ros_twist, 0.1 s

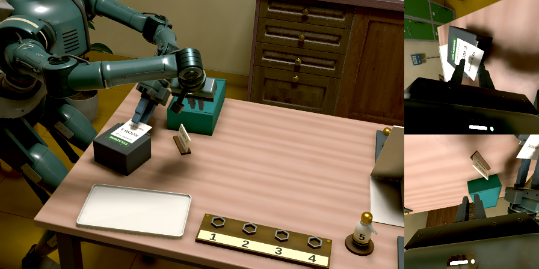R 562 -263 176, 3 53 -85, -100 5 0, 13. L 396 -252 91, -28 -65 -71, 27 65 -71, 30. Base. Camera 781 -1567 977, -13 82 -56, 98 18 4

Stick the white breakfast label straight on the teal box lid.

right_twist: {linear: {x: 0.000, y: 0.000, z: 0.000}, angular: {x: 0.00, y: 0.00, z: 0.00}}
right_gripper: {position: 0.013}
left_twist: {linear: {x: 0.000, y: 0.000, z: 0.000}, angular: {x: 0.00, y: 0.00, z: 0.00}}
left_gripper: {position: 0.020}
cmd_vel: {linear: {x: 0.000, y: 0.000}, angular: {z: 0.00}}
